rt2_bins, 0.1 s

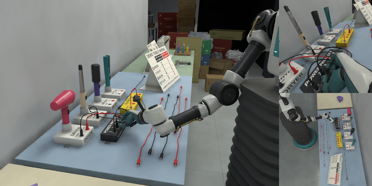R 645 -252 851, 80 -9 -60, -9 -100 2, 9, tips 17 29 106, 17 65 108, 7 43 73, -9 40 65, -21 40 59. Base. Camera 679 758 1379, -12 -93 -34, -99 13 0

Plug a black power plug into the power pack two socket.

0 130 128 128 128 128 128 229 128 128 128 128 128 128 128 128 128 128 128 128 128 128 128 128 128 128
